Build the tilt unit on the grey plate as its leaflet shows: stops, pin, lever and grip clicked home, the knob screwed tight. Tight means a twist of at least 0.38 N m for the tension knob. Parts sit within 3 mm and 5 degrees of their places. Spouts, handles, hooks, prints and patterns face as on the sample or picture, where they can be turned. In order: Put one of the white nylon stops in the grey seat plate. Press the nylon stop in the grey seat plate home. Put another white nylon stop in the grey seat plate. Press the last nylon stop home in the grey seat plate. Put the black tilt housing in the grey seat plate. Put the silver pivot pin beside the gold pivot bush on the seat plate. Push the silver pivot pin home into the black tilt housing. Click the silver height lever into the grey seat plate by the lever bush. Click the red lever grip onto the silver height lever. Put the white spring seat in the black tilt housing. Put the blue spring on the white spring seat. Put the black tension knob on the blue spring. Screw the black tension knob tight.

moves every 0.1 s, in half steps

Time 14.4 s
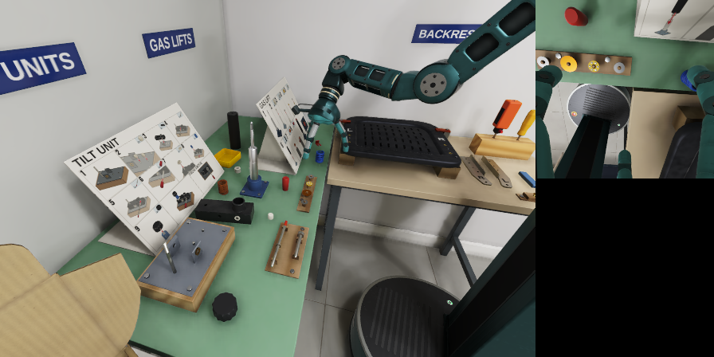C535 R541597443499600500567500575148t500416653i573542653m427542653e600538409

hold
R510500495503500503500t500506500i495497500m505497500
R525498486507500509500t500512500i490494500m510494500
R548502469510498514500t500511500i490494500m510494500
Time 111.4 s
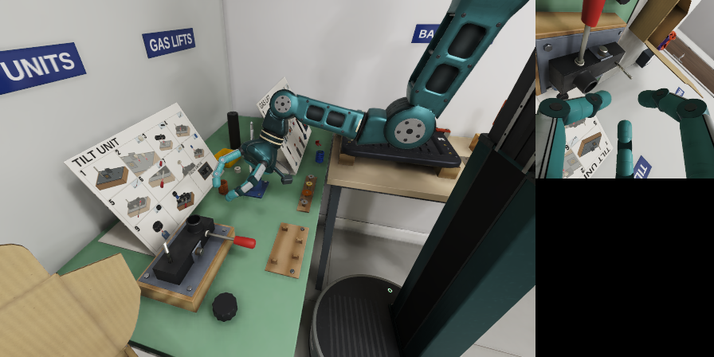C535 R473586366438540433488410458037t500473652i523513652m477513652e569551376

R500500500
hold
hold
hold
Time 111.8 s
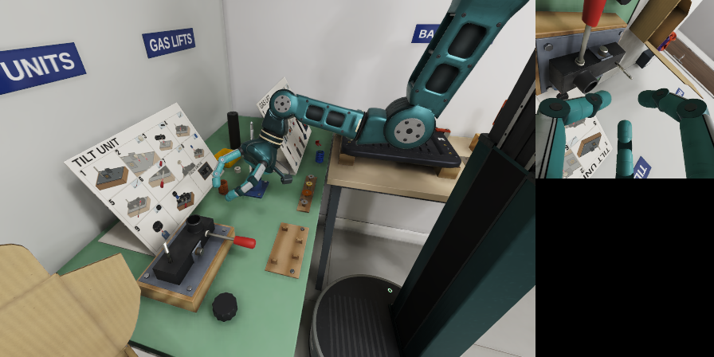C535 R473586366438540433488410458037t500473652i523513652m477513652e569551377

R500498500e500514500
Re500526500
Re497532501
Re496532500
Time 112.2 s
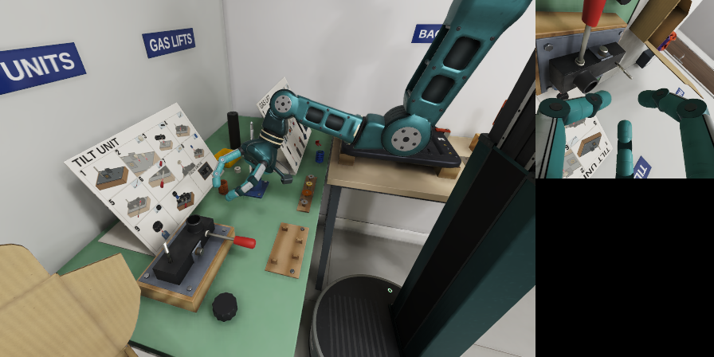C535 R473586366437540433488410458037t500473652i523513652m477513652e569555377

Re495534502
R500500500e495534502
Re495530502
Re495524502
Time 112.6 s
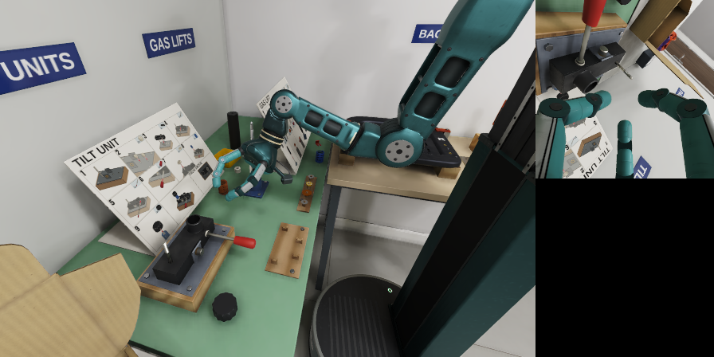C535 R473586366437540433488410458037t500473652i523513652m477513652e568562377

R500502500
R500502500
R500500500
hold
hold
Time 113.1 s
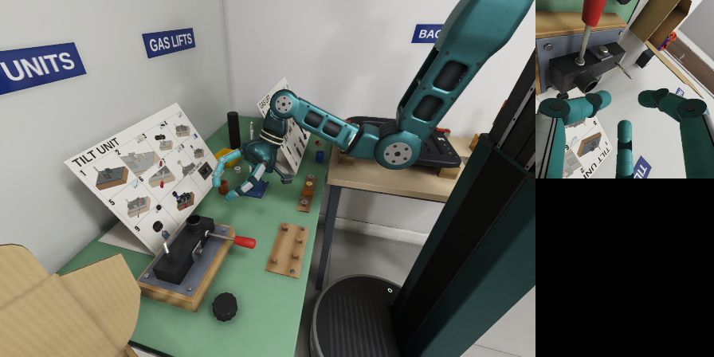C535 R473586367437540433488410458037t500473652i523513652m477513652e568563377

B501500501
B509500507
B522500517
B536501528
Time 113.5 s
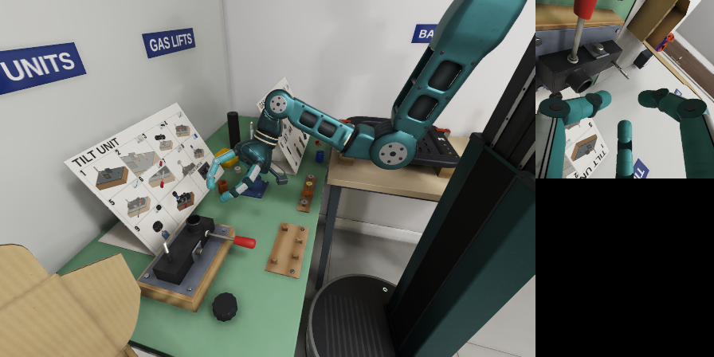C535 R470585364439539431489410458037t500473652i523513652m477513652e563563377

R488506498 B547502537
B555502542
R494504498 B559502544
B560502545
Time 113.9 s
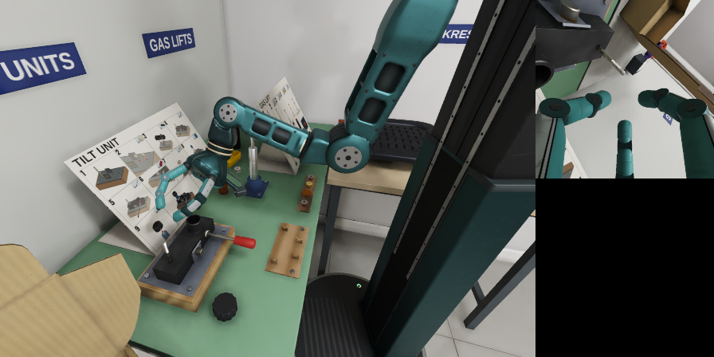C535 R444586347449540424495410457037t500473652i523513652m477513652e540563374

B555502543
B547502537
B536501528
B523501516
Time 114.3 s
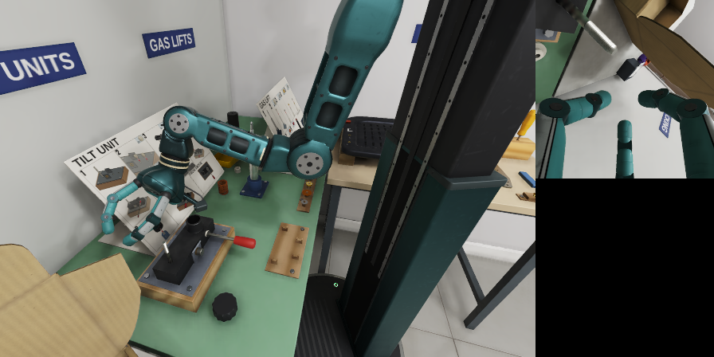C535 R428587333457540419499410456037t500473652i523513652m477513652e519563369

R507496503
hold
hold
hold
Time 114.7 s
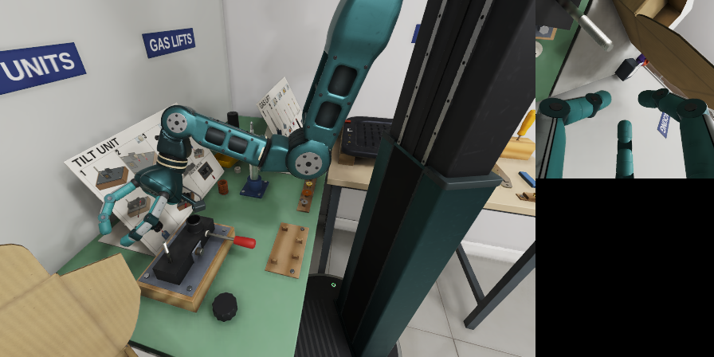C535 R429586333457540419500410456037t500473652i523513652m477513652e517563368

hold
hold
hold
R502498501
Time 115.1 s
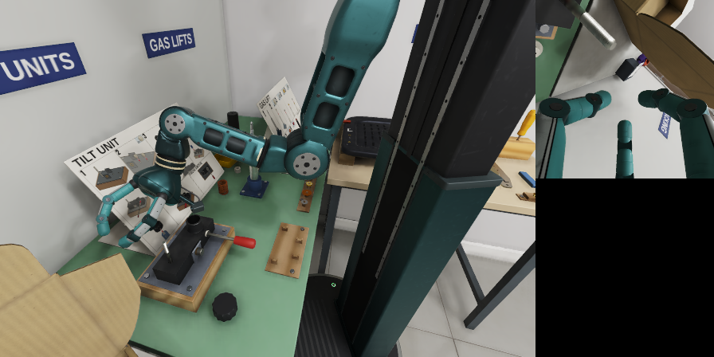C535 R428586333457540419499410456037t500473652i523513652m477513652e517563368

hold
hold
R494506498509490504500
R487512495519478507500
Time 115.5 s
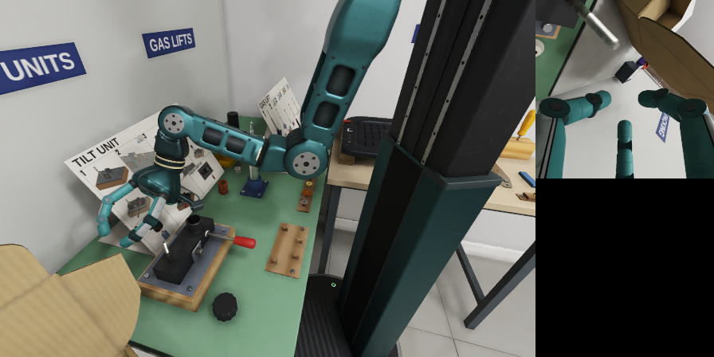C535 R428587333461543419503412452037t500473652i523513652m477513652e516563368

R481518493528468511500
R480520490534462513500
R479524488539458515500
R477528487541454516500
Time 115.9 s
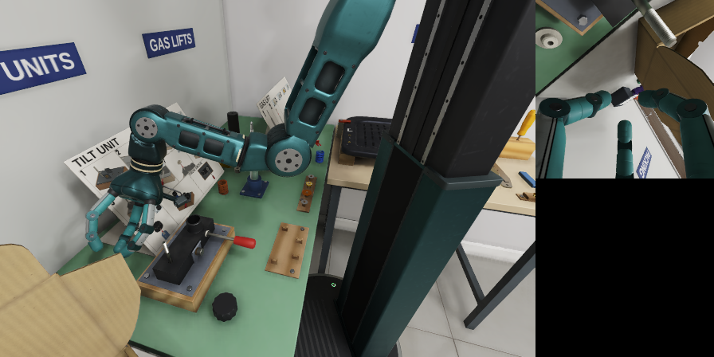C535 R424592330480561423528428436037t500473652i523513652m477513652e506560366

R478532485542452514500
R480532486542454514500
R481532488542454514500
R481532488542452514500
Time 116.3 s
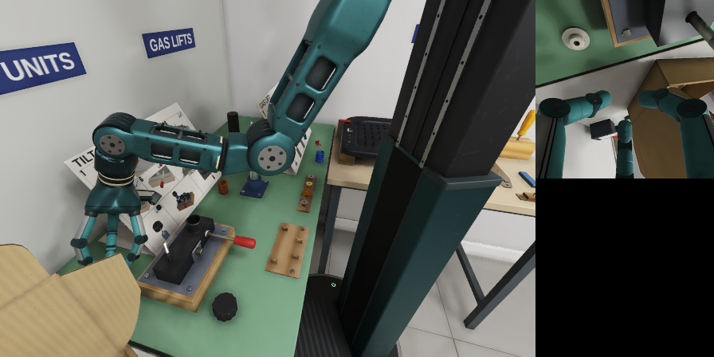C535 R420599329495579438554450433037t500473652i523513652m477513652e497556361

R480534490539452515500
R482536491539452515500
R482538496539450515500
R481538499537450514500
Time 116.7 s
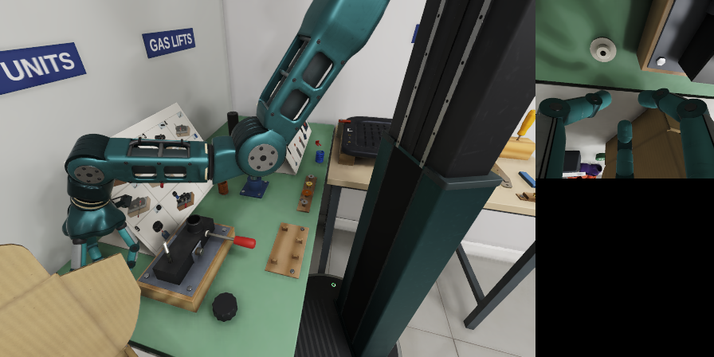C535 R416609328505595468584479451037t500473652i523513652m477513652e492553355

R481542504536450513500
R484546509533448515500
R484550515529448515500
R485550522521452512500
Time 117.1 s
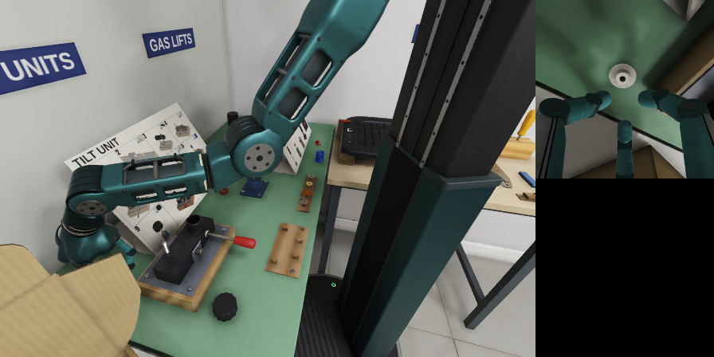C535 R412619331503600493599496484037t500473652i523513652m477513652e490551352

R489542524516462508500
R493530519511472506500
R496516509505486504500
R499506504
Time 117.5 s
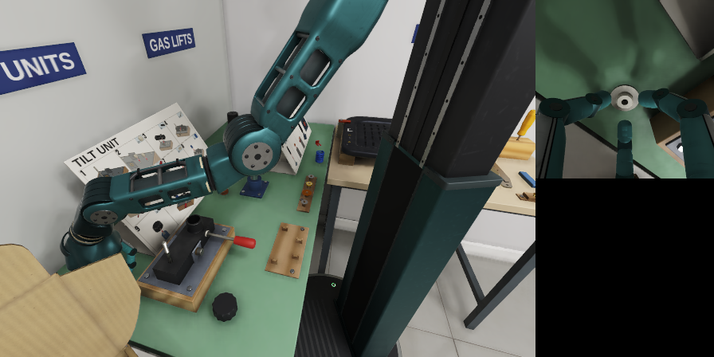C535 R411625334500600500600500501037t500473652i523513652m477513652e490551353

hold
hold
R501510498
R503518499500498500500t500503500i498499500m502499500
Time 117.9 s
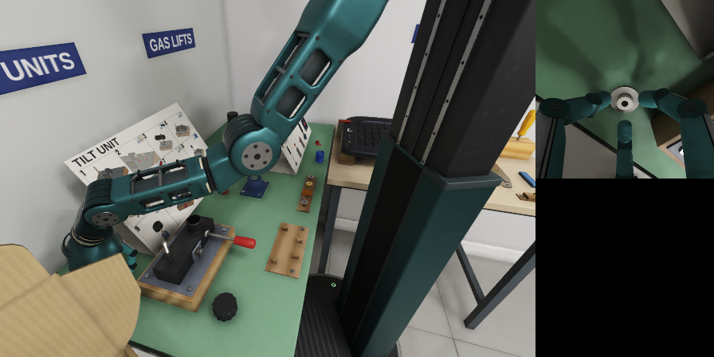C535 R411626334500600500600500501037t500473652i523513652m477513652e489550353

R501516498t500505500i496498500m504498500
R498508499
R500504500t500505500i496498500m504498500
R500504500t500505500i496498500m504498500
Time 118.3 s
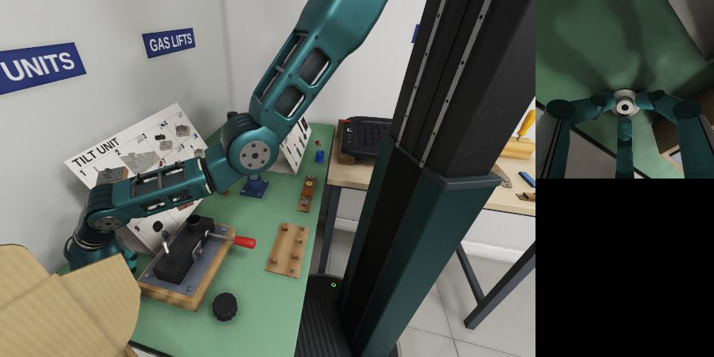C535 R411628334500600500600500501026t500479652i519511652m481511652e488550352

R500506500t500505500i496498500m504498500
R500506500t500505500i496498500m504498500
Rt500503499i495497498m504497498
Rt500508495i488493493m512493493
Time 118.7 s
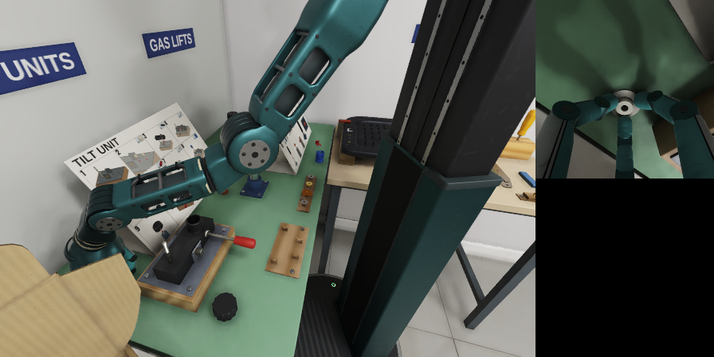C535 R411628334500600500600500501023t500482653i518510653m482510653e488550352

Rt500514492i481489488m519489488
Rt500516492i479488488m521488488
Ri479488488
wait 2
R503480499501502503500
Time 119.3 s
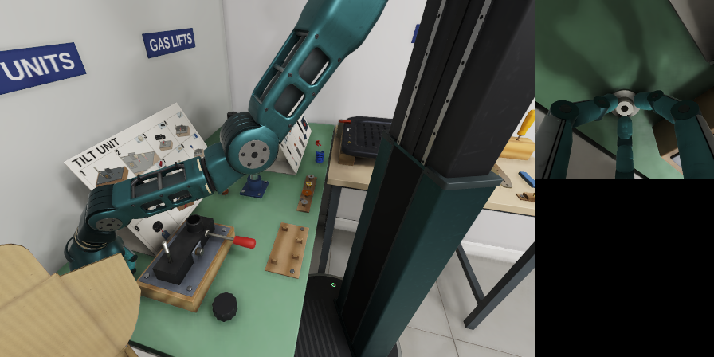C535 R411628334500600500600500501023t500482652i518510653m482510652e488549352

R508454497500504504500
R521426495500510511500
R539410498499518513500
R552402503496528509500
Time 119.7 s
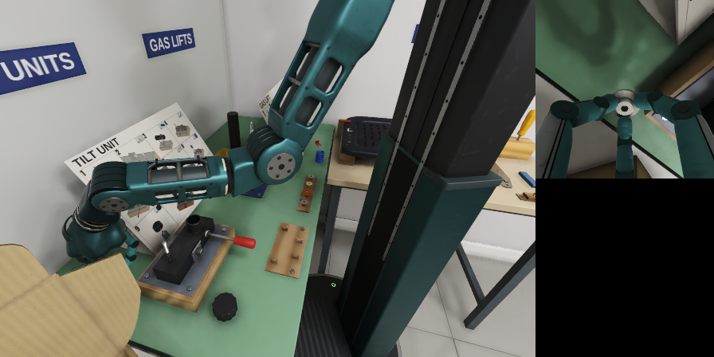C535 R416612333492600500599508491023t500482652i518510653m482510653e499556354

R557400507496536505500
R562404511497542501500
R570412514498544495500
R579430513497544490500
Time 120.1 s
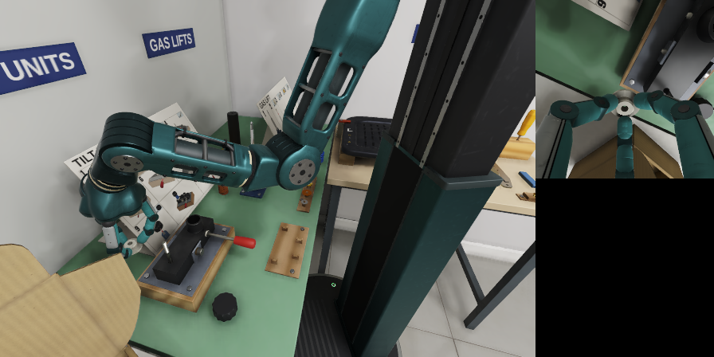C535 R430592336491600499592508461023t500482652i518510653m482510653e507560354

R580452513499540487500
R567484508501532487500
R548510503501526487500
R523514500
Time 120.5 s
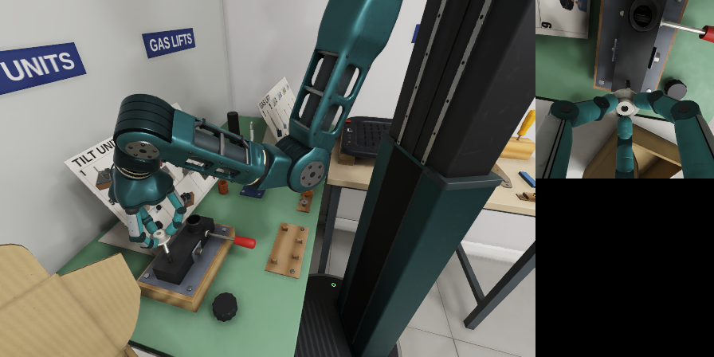C535 R443589337498600500582502443023t500482652i518510653m482510653e511561354

R506506500500506496500
hold
R500500500
hold
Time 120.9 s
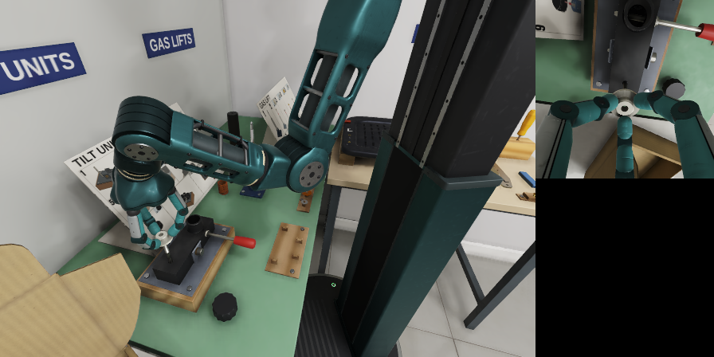C535 R444590337500600500581500441023t500482652i518510653m482510653e511561354

R501506498
R501510498
R501512498
R501512498
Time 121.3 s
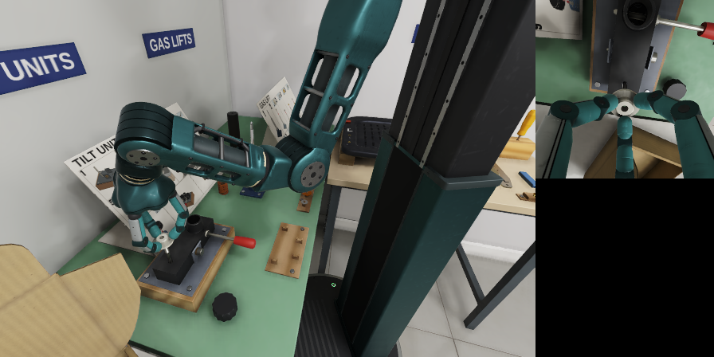C535 R444592337500600500581500441023t500482652i518510653m482510653e512561354

R500510500
R500510500
R500508500
R500508500
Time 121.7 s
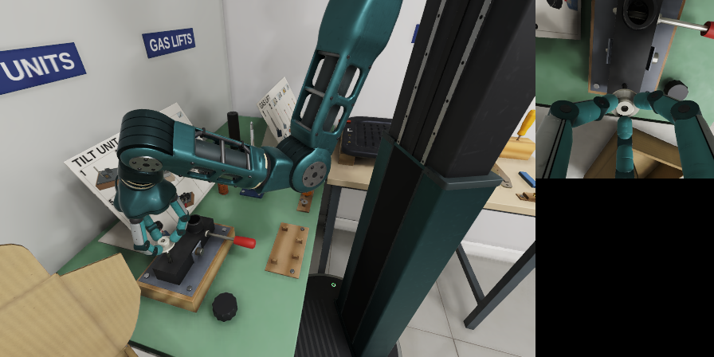C535 R444594337500600500581500441023t500482652i518510653m482510653e512561354

hold
hold
hold
R500510500
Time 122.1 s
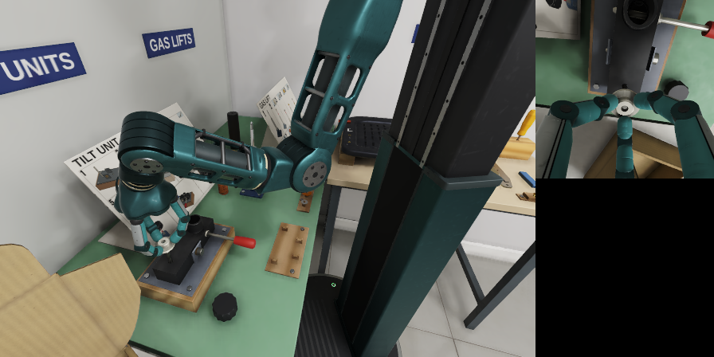C535 R444594337500600500581500441023t500482652i518510653m482510653e513561355

R500522500
R500532500
R500536500
R500538500
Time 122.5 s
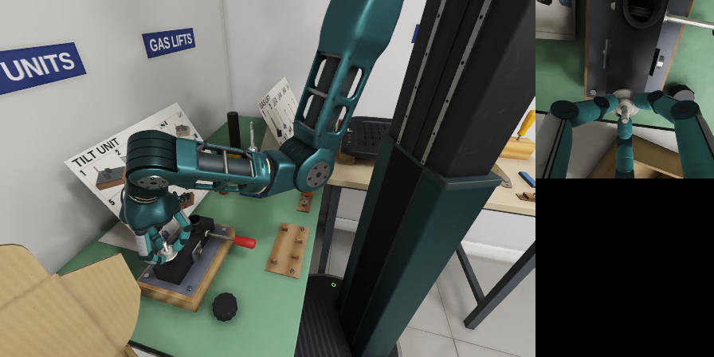C535 R444601337500600500581500441023t500482652i518510653m482510653e514562355

R502536501
R502530501
R500522500
hold
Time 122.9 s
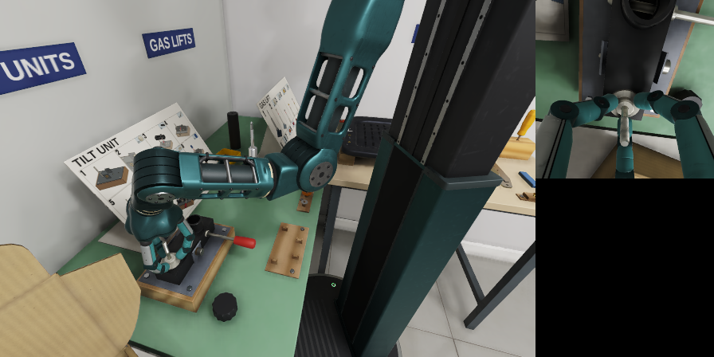C535 R444607337500600500581500441023t500482652i518510653m482510653e516563356

hold
R500502500
hold
Rt500515492
Rt500510495i485491492m515491492
Rt500500498i496497497m504498497
Rt500493500i503502499m497502499
Rt500492501i505503500m495503500
